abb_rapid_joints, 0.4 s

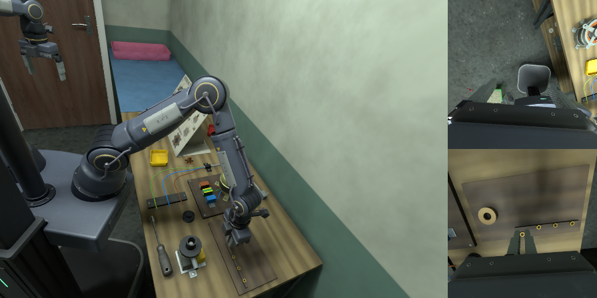R joints 74 32 -35 99 37 39 -65, -8 -618 56, 1 0 -100, -89 -46 -1, 9. L joints -23 6 -8 103 -19 77 19, 380 201 341, 0 0 -100, 0 -100 0, 110. Torso joints 561. Base. Camera -442 -504 780, 79 -4 -61, 9 -98 18
T_ROB_R: MoveAbsJ [73.9,32.1,-35.4,98.8,36.6,39.4,-65.0], vmax, fine, tool0;
T_ROB_R: g_MoveTo 9.0;
T_ROB_L: MoveAbsJ [-22.7,6.1,-8.4,102.5,-19.0,77.4,19.4], vmax, fine, tool0;
T_ROB_L: g_MoveTo 110.0;
Set_torso [561.0];
Set_base [0.0,0.0,0.0];

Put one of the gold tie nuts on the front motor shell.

T_ROB_R: MoveAbsJ [61.5,18.0,-40.8,106.5,22.4,41.7,-61.6], vmax, fine, tool0;
T_ROB_R: g_MoveTo 0.0;
